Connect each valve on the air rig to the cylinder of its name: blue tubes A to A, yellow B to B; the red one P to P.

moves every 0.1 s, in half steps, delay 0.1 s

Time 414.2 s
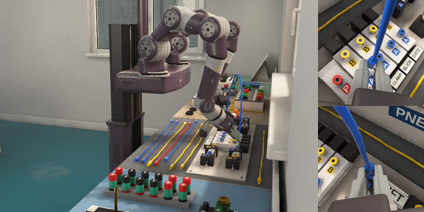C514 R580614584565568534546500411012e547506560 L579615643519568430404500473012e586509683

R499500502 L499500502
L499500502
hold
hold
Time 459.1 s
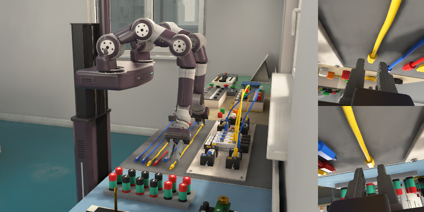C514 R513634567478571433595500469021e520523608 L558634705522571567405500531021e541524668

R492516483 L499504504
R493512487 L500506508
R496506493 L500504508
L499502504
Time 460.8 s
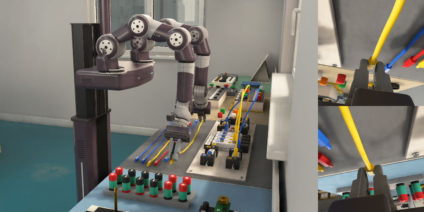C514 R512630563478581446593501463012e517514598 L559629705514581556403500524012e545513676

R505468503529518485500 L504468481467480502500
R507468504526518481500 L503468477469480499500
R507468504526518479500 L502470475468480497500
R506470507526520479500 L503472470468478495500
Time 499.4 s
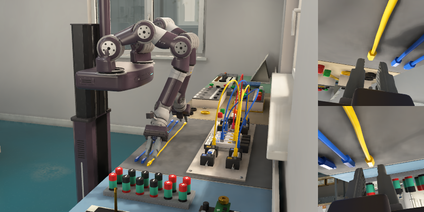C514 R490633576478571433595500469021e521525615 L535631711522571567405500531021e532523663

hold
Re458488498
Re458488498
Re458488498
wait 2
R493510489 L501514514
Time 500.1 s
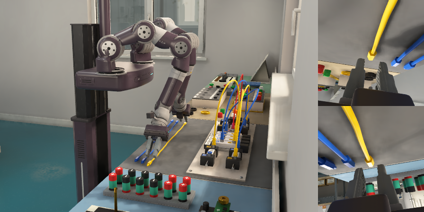C514 R491633576478571433595500469021e521525616 L535631711522571567405500531021e532523663

R491522480 L505526528
R491522482500500498500 L504524526
R495512487 L503514514
R496506493 L500506508
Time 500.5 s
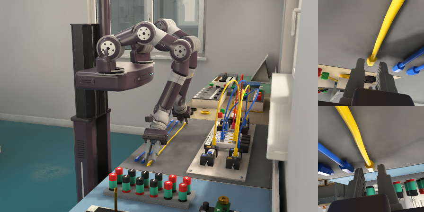C514 R490637573478571433595500469021e521529611 L536635715522570567405500531021e535527667

R497502497
L499500502
hold
hold
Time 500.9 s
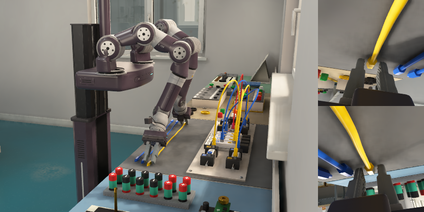C514 R489638572478571433595500469021e520530610 L536637716522570567405500531021e535528668

R498500500500500500479 L498498500500500498479
hold
hold
hold
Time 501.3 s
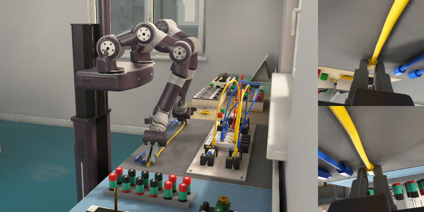C514 R489638572478571433595500469012e520530610 L536637716523570567405501531012e535528668

R498496500502500500500 L500496500499500502500
R500482502508502500500 L500482500493496506500
R503468503516508500500 L502466500486492512500
R508462506525512500500 L504462499477488516500
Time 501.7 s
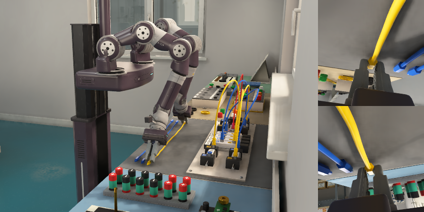C514 R489635572478573436595501468012e520527609 L536634716519573565404499530012e536526669

R513460509531516499500 L506462499471486517500
R517462512534520494500 L508462500471482515500
R520464514533522492500 L510464498470480513500
R523466519530524489500 L512466497469478510500
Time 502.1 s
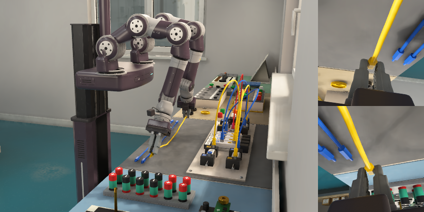C514 R493627574474586456590506457012e518511599 L538626715504586550402493520012e542510682

R528468522527524485500 L513468495468478506500
R531468525525524484500 L515470494470478503500
R536470528524526482500 L517472494469478499500
R539474532524526480500 L517474494470476497500
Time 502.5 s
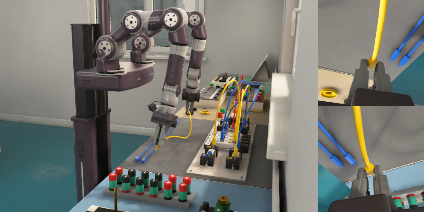C514 R499621579478595478582506444012e513497592 L542620714494595530401491506012e544497696

R541476531521526476500 L517474492470476495500
R541476533519524475500 L518476491471478493500
R546476536519524475500 L520478491471478491500
R546480536516524473500 L520480489470478489500
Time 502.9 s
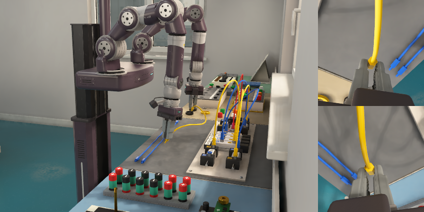C514 R509615585492600495572502430012e509489591 L546615712495600507401495491012e543489707

R548482538516524471500 L520480489470478489500
R546484538516524471500 L518482491472478488500
R550484535516524471500 L521484493474478486500
R554486534513522470500 L525486492473480484500
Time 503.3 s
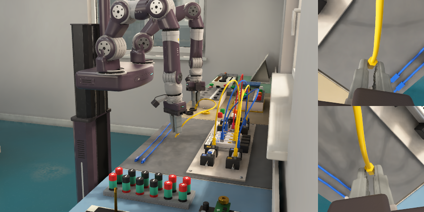C514 R519611593512599505558498419012e500486595 L551611710504599486403500475012e540485716

R554486534513522470500 L525486492471480484500
R556488536513522470500 L524486490471480484500
R559490541513522470500 L525488486471480484500
R563494548513522470500 L523490478473480484500
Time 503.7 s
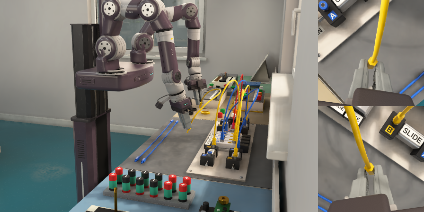C514 R532609600534594510543494410012e492488601 L556609708518593468408504460012e537486724

R569496555513522468500 L523492470473480484500
R577498564513522468500e494540545 L525494457473480484500e501514504
R581500569511522470500 L525496449473480484500
R585506570512522474500e540538544 L528502440476480485500
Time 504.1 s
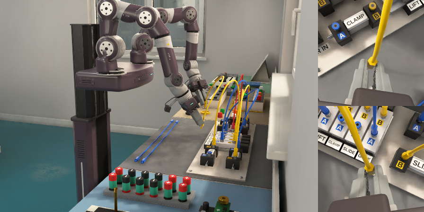C514 R547608612555583510527494404012e487496610 L562608701533583455416505447012e536490726

R590508566513520476500 L533506434477482489500
R594516555510518481500 L541512430480484493500
R596520549509518485500 L548516428485486496500
R593522537506512490500 L553520431491490498500
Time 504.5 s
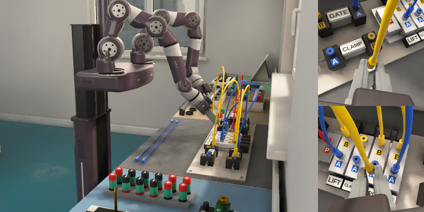C514 R568611624568573507512498401012e495505619 L570610687545573448424501435012e540497719

R586522524 L553522438496496499500
R574520515502500500500 L547520447
R553518508 L538516460
R528510504e527518502 L521508476
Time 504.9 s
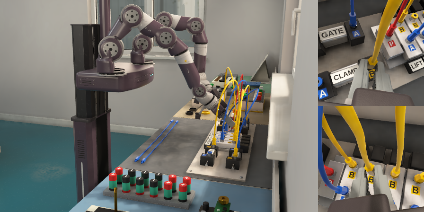C514 R586615628571571506508500400012e504516622 L581614675547571447426500433012e545504708

hold
hold
hold
hold
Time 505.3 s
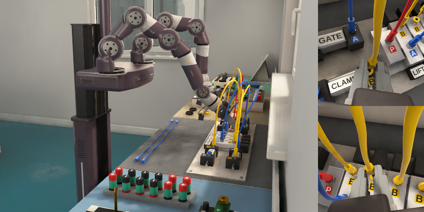C514 R588616628570571506508500400012e508517623 L583615674547571447426500433012e546506705

hold
R498500499
hold
hold
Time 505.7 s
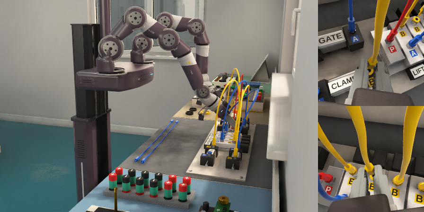C514 R588616628570571506508500400012e508518623 L583615673547571447426500433012e546506705

hold
hold
hold
R495506497 L494508501501500498500
R495514497 L492516502
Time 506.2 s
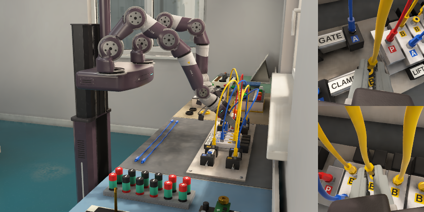C514 R588616628570571506508500400012e508518623 L583615674547571447426500433012e546506705

R495516497500500498500 L494516501
R498512499 L498512499
R498512499 L498512499
R498512500 L498512499
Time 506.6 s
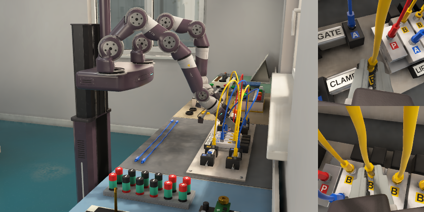C514 R587620628571570506508500400012e508520623 L583619674548571448426501433012e546509705

R498514499500500502500 L498514500
R496520499499500504500 L498518500502500501500
R496524499 L496524501505500505500
R493524498499500506500 L496526501
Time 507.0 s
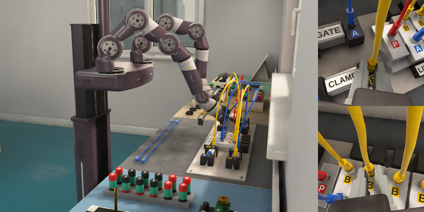C514 R588622628571570506508500400012e509523623 L583621674548570447426501433012e547512705

R496526499 L498526500
R498528499 L500526498506498507500
R496528499 L498526500
R493522498500500508500 L497524503
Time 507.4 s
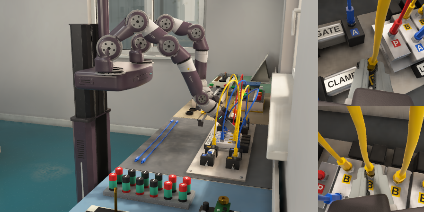C514 R588623628571570506508500400012e509525623 L582622674549570448426502433012e547513705

R496522499 L496524501506500507500
R498522499 L498524499
R498524499 L498524499506500509500
R496522499 L498522500
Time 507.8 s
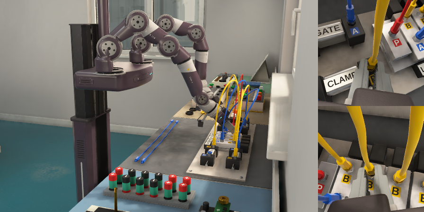C514 R588623628571570506508500400012e509525623 L583622674549570448426502433012e547514705

R496516499499500506500e504506501 L498516500503500505500e491504496
R498508499499500504500e500498500 L498508499503500503500
R498502499499500502500e498498500 L498502499500500502500
R498498499 L498496499
